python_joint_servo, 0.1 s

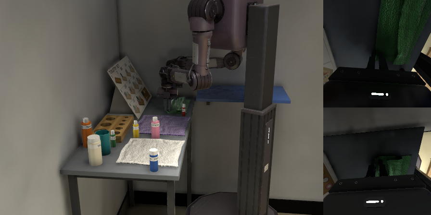R joints 9 -1 -16 76 13 -84 63, 490 -146 18, 2 -4 -100, -88 -48 0, 10. L joints -1 0 -30 87 6 -86 -36, 398 42 18, 0 0 -100, -87 -48 0, 10. Torso joints 870. Base. Camera -766 1599 688, 58 -75 -32, -80 -61 -2
right.servo_j([0.162, -0.019, -0.272, 1.322, 0.234, -1.472, 1.105])
right.gripper.move(0.010)
left.servo_j([-0.014, 0.004, -0.528, 1.522, 0.098, -1.503, -0.635])
left.gripper.move(0.010)
torso.move(0.870)
base.move(0.000, 0.000, 0.000)

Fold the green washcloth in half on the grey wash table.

right.servo_j([0.180, -0.024, -0.277, 1.298, 0.235, -1.464, 1.109])
right.gripper.move(0.005)
left.servo_j([-0.008, -0.001, -0.512, 1.512, 0.091, -1.502, -0.644])
left.gripper.move(0.005)
